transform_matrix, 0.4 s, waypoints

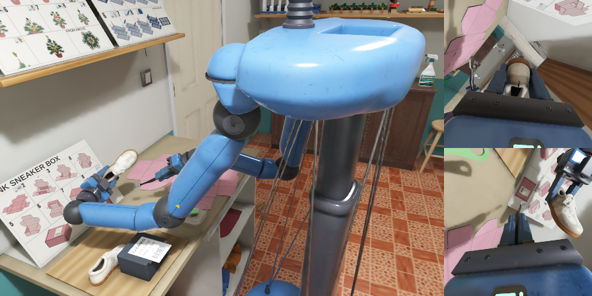R 515 95 162, 75 42 -51, 13 66 74, 9. L 646 222 197, 42 -91 1, 50 25 83, 45. Base. Camera -282 793 807, 51 -73 -46, -83 -56 -3
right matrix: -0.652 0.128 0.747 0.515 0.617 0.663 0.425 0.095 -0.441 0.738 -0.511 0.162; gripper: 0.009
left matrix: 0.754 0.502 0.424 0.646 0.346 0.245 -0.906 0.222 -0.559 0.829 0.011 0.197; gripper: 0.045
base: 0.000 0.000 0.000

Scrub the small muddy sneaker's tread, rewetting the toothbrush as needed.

right matrix: -0.679 0.102 0.727 0.511 0.556 0.719 0.417 0.092 -0.481 0.687 -0.545 0.156; gripper: 0.000
left matrix: 0.753 0.503 0.424 0.646 0.345 0.247 -0.906 0.222 -0.560 0.829 0.012 0.197; gripper: 0.035
